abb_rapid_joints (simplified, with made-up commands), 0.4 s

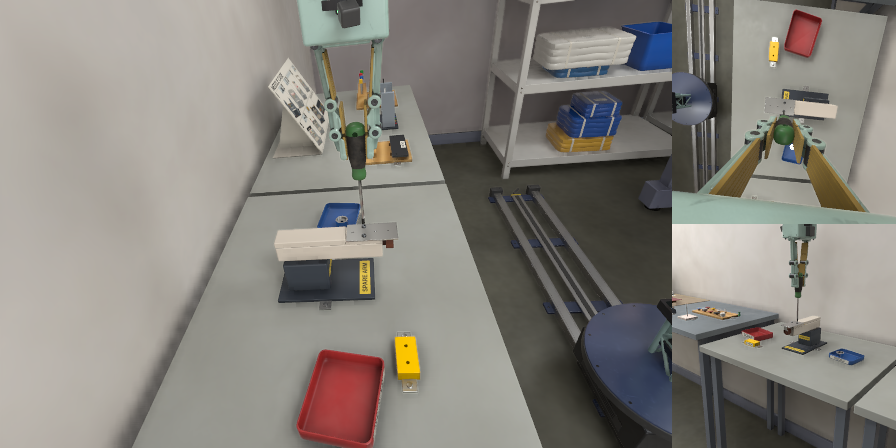R joints -7 41 80 0 60 -81, 909 114 310, 0 0 -100, 100 -3 0, 30. Torso joints 156. Camera 882 706 570, 11 -80 -58, -99 -6 -11
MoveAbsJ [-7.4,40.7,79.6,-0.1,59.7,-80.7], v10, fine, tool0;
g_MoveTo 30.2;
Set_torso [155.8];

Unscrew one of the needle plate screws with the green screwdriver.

MoveAbsJ [-7.4,40.6,79.7,0.0,59.7,-43.0], v10, fine, tool0;
g_MoveTo 21.7;
